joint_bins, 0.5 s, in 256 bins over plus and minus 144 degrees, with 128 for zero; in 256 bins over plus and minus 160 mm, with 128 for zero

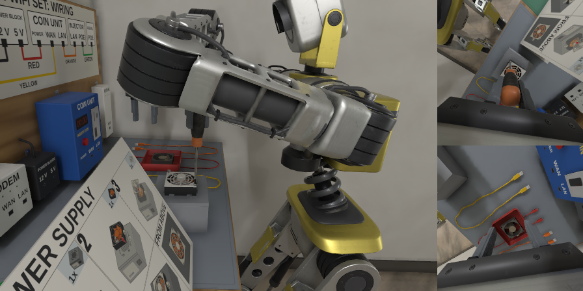R joints 108 54 -102 92 -80 92 -33, 475 -295 203, 0 0 -100, 94 -34 0, 60. L joints 105 14 -75 112 -69 100 -145, 291 -6 278, 1 -1 -100, 92 39 1, 29. Torso joints 387. Base. Camera 278 616 447, -6 -94 -34, -100 4 6

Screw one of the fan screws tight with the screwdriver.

128 128 128 128 128 128 128 138 134 129 124 128 131 124 165 0 128 128 128 128
